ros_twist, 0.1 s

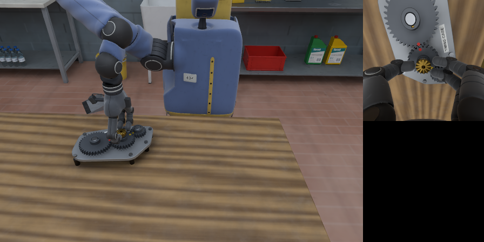R 635 -268 936, 0 0 -100, -100 7 0, 36, tips 0 -30 158, 15 28 160, -15 28 160. Base. Camera 1334 2 1546, -79 -7 -61, -8 100 0

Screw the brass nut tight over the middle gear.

twist: {linear: {x: 0.007, y: -0.002, z: -0.004}, angular: {x: 0.01, y: -0.04, z: 1.77}}
gripper: {position: 0.036}
thumb: {thumb_x: 0.000, thumb_y: 0.000, thumb_z: 0.000}
index: {index_x: 0.000, index_y: 0.000, index_z: 0.000}
middle: {middle_x: 0.000, middle_y: 0.000, middle_z: 0.000}
cmd_vel: {linear: {x: 0.000, y: 0.000}, angular: {z: 0.00}}
